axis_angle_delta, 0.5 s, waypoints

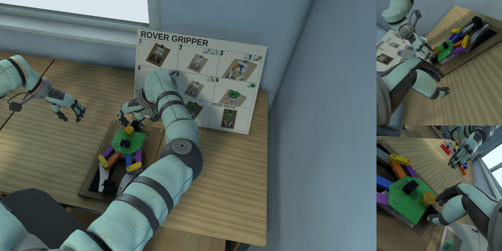R 501 75 70, -2 -1 -100, -44 90 0, 34, tips 13 16 105, 18 63 105, 4 62 105. L 381 218 105, -1 0 -100, -66 76 0, 24, tips 12 -21 104, 18 -58 105, 3 -57 105. Base. Camera 132 -392 785, 52 35 -78, 60 -80 4

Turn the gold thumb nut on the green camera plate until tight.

right position: -0.4 0.6 0.2; rotation: 0.01 -0.95 -0.32 0.5; gripper: 3.5; thumb: 0.0 0.0 0.0; index: 0.0 -0.1 0.0; middle: 0.0 0.1 0.1
left position: -0.2 -0.1 0.1; rotation: 0.37 -0.92 -0.10 0.2; gripper: 2.4; thumb: 0.0 0.0 0.0; index: 0.0 0.0 0.0; middle: 0.0 0.0 0.0
base: 0.0 0.0 0.0
